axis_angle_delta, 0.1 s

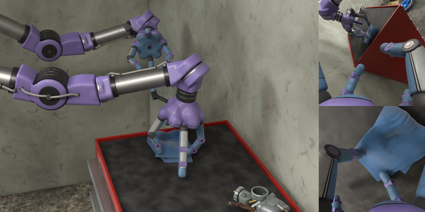R 744 -307 26, -18 0 -98, 98 0 -18, 62, tips 0 -41 178, 146 0 157, 0 41 177, -146 0 158. L 720 104 129, -5 -96 -28, -99 7 -8, 60, tips 0 40 179, 146 0 157, 0 -40 179, -146 0 158. Camera 533 -1660 905, 11 88 -47, 99 -12 0

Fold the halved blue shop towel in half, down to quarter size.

right position: -0.3 -0.1 -0.2; rotation: -0.09 0.15 0.98 0.6; gripper: 7.3; thumb: 0.0 -0.1 0.0; index: 0.0 0.0 0.0; middle: 0.0 0.8 0.2; ring: 0.0 0.0 0.0
left position: 0.0 0.0 0.0; gripper: 6.0; thumb: 0.0 0.0 0.0; index: 0.0 0.0 0.0; middle: 0.0 0.0 0.0; ring: 0.0 0.0 0.0
